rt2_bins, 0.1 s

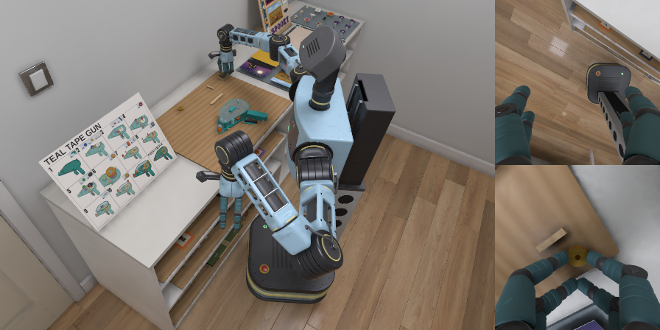R 404 -673 24, 0 0 -100, 44 -90 0, 18, tips 19 -17 130, 19 17 131, -19 6 127, -19 -7 127. L 302 329 275, 0 0 -100, 0 -100 0, 112, tips 19 66 131, 19 -66 131, -19 -66 131, -19 66 131. Base. Camera 278 882 1064, -1 -66 -75, -100 -5 6

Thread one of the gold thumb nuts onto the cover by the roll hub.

0 128 128 128 128 128 128 247 128 128 128 128 128 128 128 128 128 128 128 128 128 128 128 128 128 128 0 128 128 128 128 128 128 128 128 128 128 128 128 128 128 128
